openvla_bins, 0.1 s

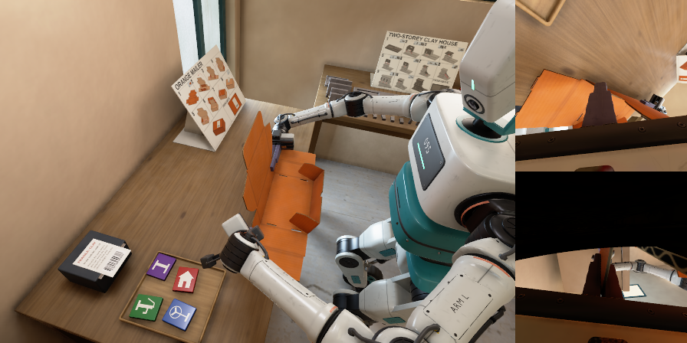R 47 -17 992, -23 73 -64, 96 5 -29, 3. L -23 176 788, 5 7 100, -54 -84 9, 0. Base. Camera 1547, 6 -70 -71

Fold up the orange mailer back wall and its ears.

128 128 128 128 128 128 0 138 122 133 121 121 159 0 128 128 128
